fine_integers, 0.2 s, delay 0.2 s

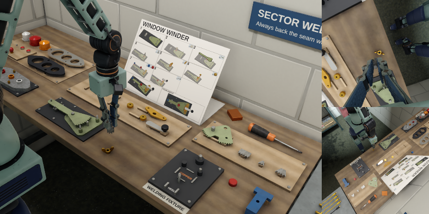R 377 -51 121, 0 -1 -100, -99 13 0, 13. Base. Camera -213 -705 798, 65 50 -58, 63 -77 4
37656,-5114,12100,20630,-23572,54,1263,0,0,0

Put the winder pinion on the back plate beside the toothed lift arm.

39420,6140,11099,20967,-23389,-22,748,1,0,0
